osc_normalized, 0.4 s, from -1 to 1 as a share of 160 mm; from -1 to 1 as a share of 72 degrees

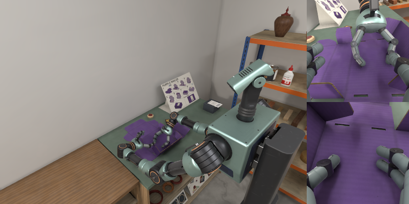R 587 25 21, -2 77 -63, 99 13 11, 56, tips 0 -37 145, 12 36 146, -12 37 146. L 616 100 100, 11 -97 -22, -97 -6 -21, 100, tips 0 57 146, 12 -60 147, -12 -60 147. Base. Camera -195 714 1008, 66 -55 -51, -66 -75 -4

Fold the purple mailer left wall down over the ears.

[-0.002, -0.001, 0.001, 0.000, 0.000, 0.000, 0.03, 0.000, -0.008, 0.006, 0.000, 0.000, 0.000, 0.000, 0.000, 0.000, 0.134, -0.023, 0.024, 0.070, 0.076, 0.102, -0.67, 0.000, 0.029, -0.002, 0.000, 0.000, 0.000, 0.000, 0.000, 0.000, 0.000, 0.000, 0.000]
